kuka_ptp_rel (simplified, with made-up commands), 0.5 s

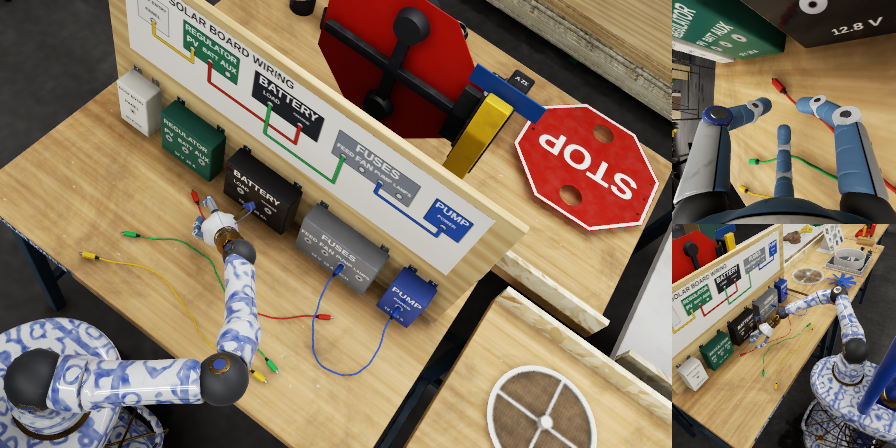R joints 61 76 71 103 -38 24 127, 615 53 64, 42 67 -62, -32 -53 -79, 34, tips 0 -25 147, 22 12 147, -21 12 146. Torso joints 552. Base. Camera -23 -411 1523, 49 12 -86, 55 -81 21

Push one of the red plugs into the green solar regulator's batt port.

PTP_REL {A1 -2.94, A2 3.86, A3 0.27, A4 -4.37, A5 0.02, A6 3.43, A7 -4.33}
GRIP(33.2)
